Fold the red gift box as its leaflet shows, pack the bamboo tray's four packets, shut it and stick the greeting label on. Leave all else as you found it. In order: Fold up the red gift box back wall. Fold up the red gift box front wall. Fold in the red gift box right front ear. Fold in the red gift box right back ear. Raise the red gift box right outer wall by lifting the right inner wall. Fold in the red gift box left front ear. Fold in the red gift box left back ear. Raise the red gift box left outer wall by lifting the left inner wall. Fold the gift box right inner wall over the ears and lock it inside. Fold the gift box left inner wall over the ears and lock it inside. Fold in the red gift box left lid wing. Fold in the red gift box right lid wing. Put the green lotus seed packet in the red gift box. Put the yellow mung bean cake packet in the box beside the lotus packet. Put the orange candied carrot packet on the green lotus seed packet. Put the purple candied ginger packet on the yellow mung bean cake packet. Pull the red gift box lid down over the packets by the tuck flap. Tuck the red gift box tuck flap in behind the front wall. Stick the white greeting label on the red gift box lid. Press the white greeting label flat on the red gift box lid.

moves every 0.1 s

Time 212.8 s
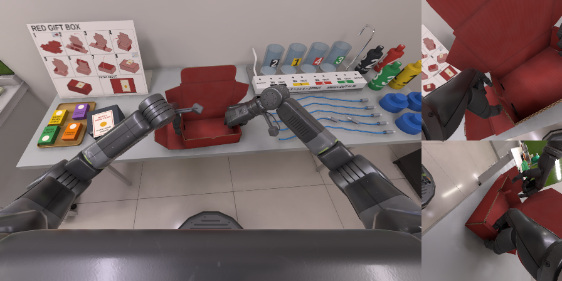C559 R519645350498595532401502486004t515529625i517552625m506544574r490540564l478539559e588607280 L464634344504600499511499401033t515487624i515420625m506456573r490460565l479460559e401609279 E500558

R503502499498500507500t501520494i502486493m500500497r500501498l501500497 Li500499500
Rt502525491i504481490m500500497r500500497 Ll500500501
Rm500500497r500500497l501500497
R499501498500500500500m500500497r500500497l501501497
Rm500500497
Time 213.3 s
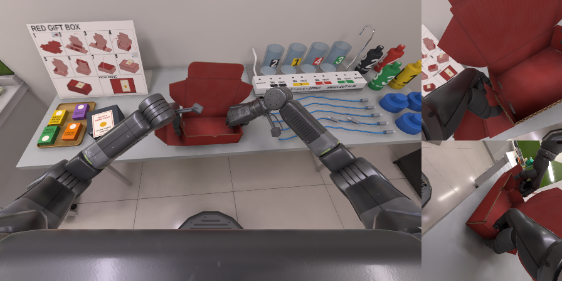C559 R519645350493595531401498486001t515532624i517550624m506544570r490541561l479540555e589608279 L464634344504600499511499401035t515488624i515419625m506456574r490460566l479461560e401609279 E500558

Rm500500497r500501497l500500498
Rt502523492m500500497l500500498
R499501499500500497500
R498501498501500494500m500500497r500501497l500501498
R497502498501500493500
R498502498501500493500
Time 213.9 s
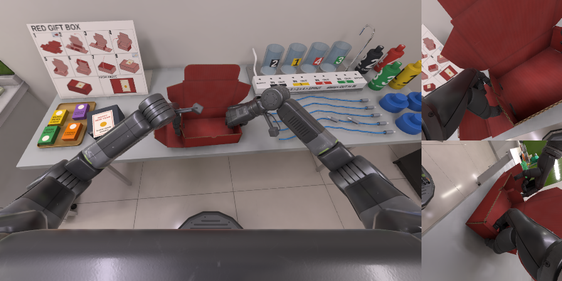C559 R519645350499595532401504486001t515532624i517550624m506545567r490542557l479540552e588607280 L464634344504600499511499401035t515488624i515419625m506456574r490460566l479461560e401609279 E500558

R498502498501500493500i503483492m500500497l500501499
R498502498501500494500
R499502498501500495500
R499502498
hold
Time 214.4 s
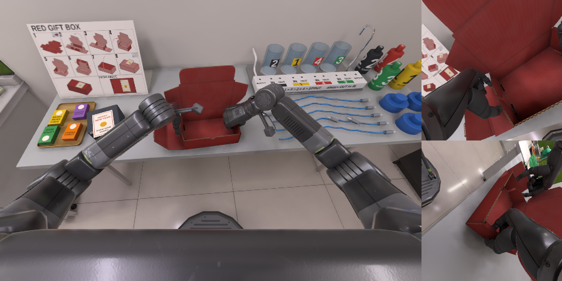C559 R518645350508594533402513486002t516532624i518550624m506546565r490543556l478541551e587606282 L464634344504600499511499401035t515488624i515419625m506456574r490460566l479461560e401609279 E500558

hold
L500495499
L499491499i500499500
L500488499
L501489499
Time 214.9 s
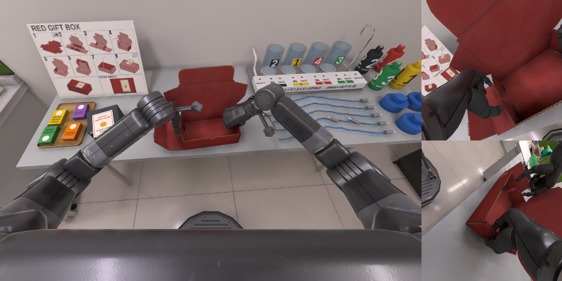C559 R518645350508594533402513486002t516532624i518550624m506546565r490543556l478541551e587607282 L464632344504600499512499401036t515488624i515418625m506456574r490460566l479461560e401608280 E500558

L503492500
L504495500
hold
hold
Rt503524491m500499498
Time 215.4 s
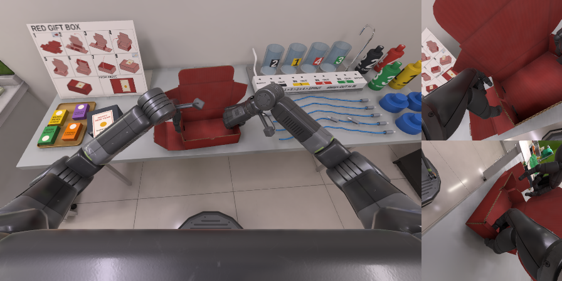C559 R518645350508594533402513486002t516532624i518550624m506546565r490543556l478541551e587607282 L465630344504600499511499401036t515488624i515418625m506456574r490460566l479461560e402608281 E500558

hold
hold
L503501498500498500500
L505503498500497500500
L505506498
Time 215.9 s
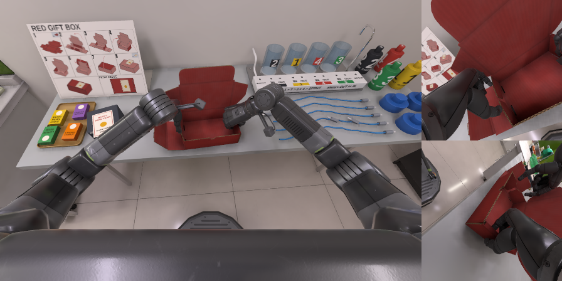C559 R518645350508594533402513486002t516531624i518550624m506546564r490543556l478541551e587606282 L466631344504600499513499401036t515488624i515418625m506456574r490460566l479461560e403609281 E500558

L502507498
L500506499
L500505499i500501500
L500504499
Ri502485492 L500503499
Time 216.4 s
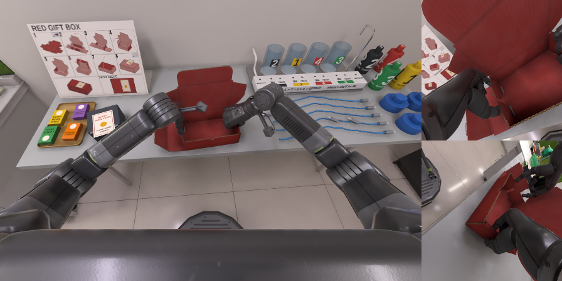C559 R518645350508594533402513486002t516531624i518550624m506546564r490543556l478541551e587607282 L467633344504600500514499401036t515488624i515419625m506456574r490460566l479461560e404610280 E500558

Li500500501
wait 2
R501504499
R501506499
R502508499499499504500
R502509499498499507500 Li501499500
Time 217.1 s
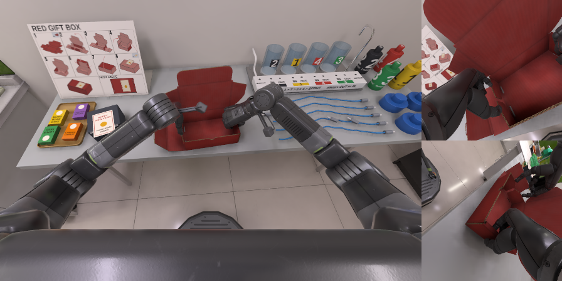C559 R518646350507594534402512486002t516531624i517549623m506547564r490543556l478541551e586607283 L466633344504600500514500401036t515488624i515419626m506456574r490460566l479461560e403610281 E500558

R503510499497500510500i503486494
R504509499497500512500
R506509499497500514500t502526491i503485493
R506509500497500514500
R506510500497500510500m501497500
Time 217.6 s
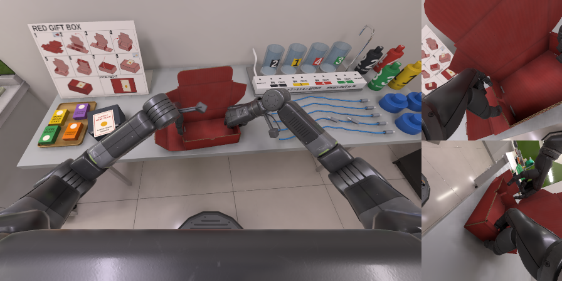C559 R518645350491595531401495486006t515527625i518546623m506549565r490543556l478541551e589609279 L467633344504600500514500401036t515488624i516418626m506456574r490460566l479461560e404610281 E500558

Rm501497500 Li499500500
R506511500498500504500
Rm500497500
Rm500497500
R505510500499499501500t503524494i502492496 Lt500502500i499498499
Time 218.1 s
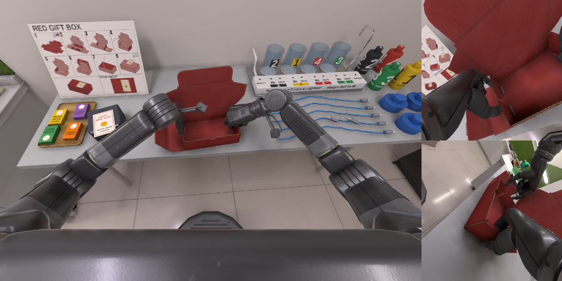C559 R518645350488594531401492486006t514527625i518546623m506550566r490543556l478541551e589609279 L467633344504600500514500401036t515488624i515418626m506456574r490460566l479461560e404610281 E500558

R504507500499500499500t502520495i501495498 Li499497499
R502505500499500496500t502517496i500497498m500497500
R501503499499500493500t501514497i498498499
R500503499500499493500t502512497i500498499 L500502500
R499502499501499494500t501510498i500498499 L500501500i500496501
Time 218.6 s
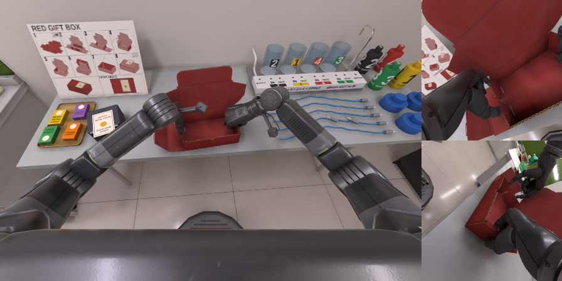C559 R518645350498595531401502486005t514529625i517549624m506549566r490543556l478541551e588608280 L466633344504600500514499401037t515490624i515418624m506456574r490460566l479461560e403610281 E500558

Rt501508498i500498499m500497500l500500501
R499502500500500499500i500499499r500500501 Li500495501
Ri500498499m500497500
Rt501508498r500500502l501500501
Rt501507499
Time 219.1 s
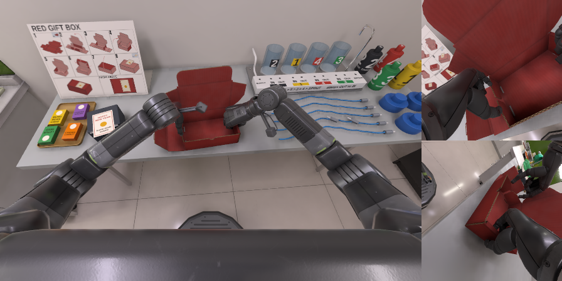C559 R518645350501595532401506486004t514529625i517549623m506546566r490542558l478541552e587607281 L466633344504600500514499401038t515490624i515417625m506456574r490460566l479461560e403610281 E500558

Rm501498500l501499501 L500501500i501496500
Rr500499501l500499501
Rt500508498i500499500
Rl500500501 Li500496500
Rt500506499
R501500499500499500500t500502500m500499500
R501499500500498499500t500499500i500501500m500500501l500500499
R501497500t500499500m500501500 Li500497500
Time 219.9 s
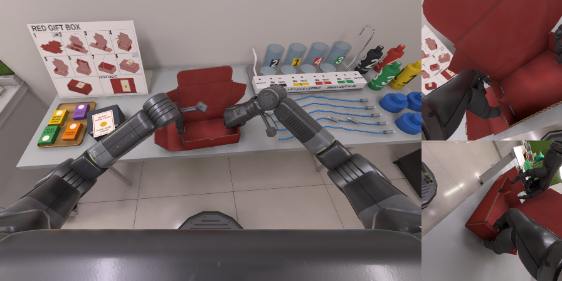C559 R518645350501595532401507485005t514527625i517550624m507546567r490542559l478540554e587607281 L467633344504600500514499401039t515490624i515415625m506456574r490460566l479461560e403610281 E500558

R501495500499499501500t500498500i500502500m500500499
R502493500499499502500t500497500i500503500m500500499
R502492500500499503500t500495500i499508500m500499501r500500501l500500501 Li500499500
R503493500499500506500i498513501m500498504r500500502
R504494499499500509500t500500499i498512501m500499504l501498503 Li499500500
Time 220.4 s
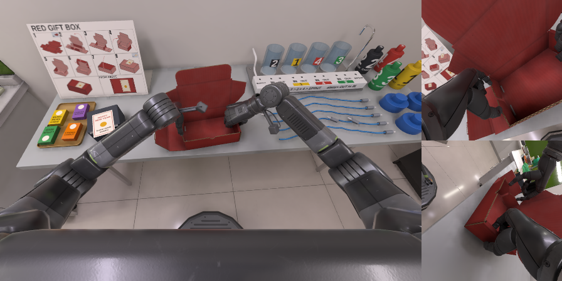C559 R518643350497595531401503483014t514522625i516557624m507546569r490541560l478540553e588606281 L467633344504600500514499401040t515490624i516415625m506456574r490460566l479461560e403610280 E500558

R505497500498500510500t501503499i499509501m500498506r500500502l501498503
R504499500499500510500m499498506r500500502l501498503
R501500500499500507500t501502500l500500502 Li499501500
Rr500500502l501500502
Rt500501500i500501500m500499502r500500502 Li499502500
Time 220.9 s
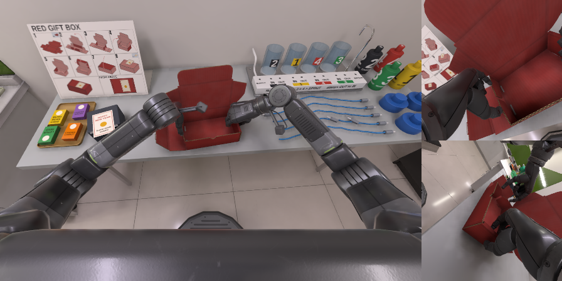C559 R519642350485594529402490483015t515525624i516566625m506544575r490541563l479538557e589608279 L467633344504600500514499401040t515491624i515414625m506456574r490460566l479461560e403610281 E500558

Rl500500502
Rr500500502 Li499503500
R501501500m500499501 Li500503500
R501499501r500499501l500501501
R502499501t500501500r500499501
R503499502m500499500 Li500503500
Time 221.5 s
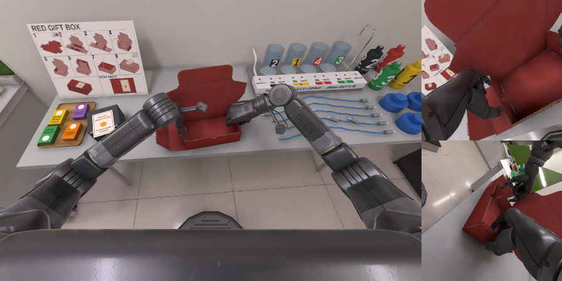C559 R519641350485594529402490483014t515526624i516567625m506543576r490541566l478539560e589608279 L467633344504600500514499401039t515491624i515416625m506456574r490460566l479461560e403610280 E500558

R503502501
R503505501m500499499
R502508500m500499498
R502511499500500499500
R502513499m501499500
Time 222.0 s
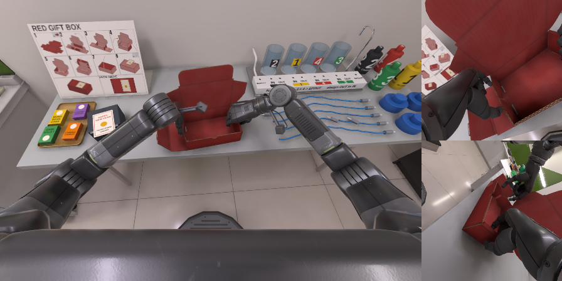C559 R519642351485594530402490483015t515525625i516567625m506544572r490540566l478539560e589608279 L467633344504600500514499401038t515491624i515418625m506456574r490460566l479461560e404610281 E500558

R502514499499500498500
R503514499
Rm500499501 Li500499500
Rt500503499 Li500498500
hold
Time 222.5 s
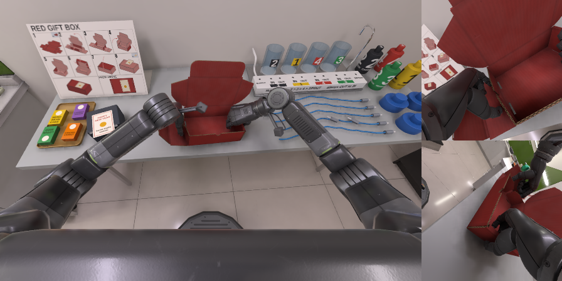C559 R520646351487595529402491483015t515525624i516567625m507543574r490540566l478539560e588608278 L466634343504600499514499401038t515490624i515417625m506456574r490460566l479461560e403610280 E500558

Rt500503499m499500501
hold
Rt501504500
hold
R500498499t501499500i499505501 L498498498
R500496499t501498499i499505500 L496497497
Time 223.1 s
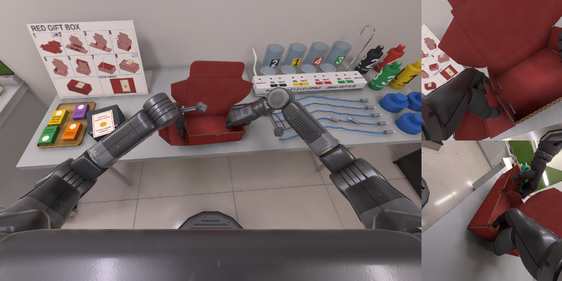C559 R520646351487595529402491483016t515525625i516568625m506543575r490540566l478539560e588608278 L466633343504600499514499401039t515490624i515417625m506456574r490460566l479461560e403610280 E500558

R500493499t501497499 L495495497
R499492499 L496493497
R499492499i500501500m500500499 L498490498
R499492499 L499489498
R500492499t500503500m500500499 L499491499
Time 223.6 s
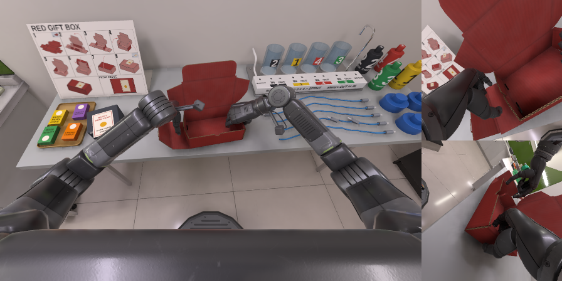C559 R520643350487595529402491483024t516519624i515572625m506544574r490540566l478539560e589608279 L465630343504600499514499401039t515490624i515417625m506456574r490460566l479461560e402609280 E500558

R500492499t500504500 L500495499
R500490499
R500487499t499505500
R501483499r499499500
R501480499t499505500
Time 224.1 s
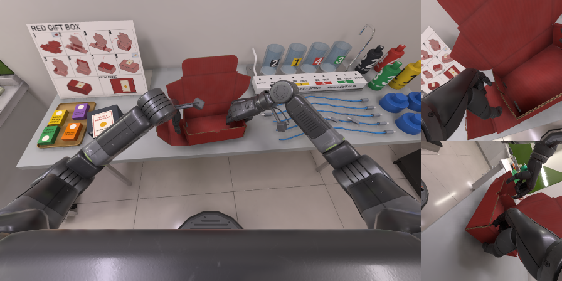C559 R520638350487595529402491483023t516520625i515572625m506544574r490540566l478539560e590606280 L465629343504600499514499401039t515490624i515417625m506456574r490460566l479461560e402608281 E500558

R502477500
R502476499t498505499m501500500
R502480499
hold
Rr501500499
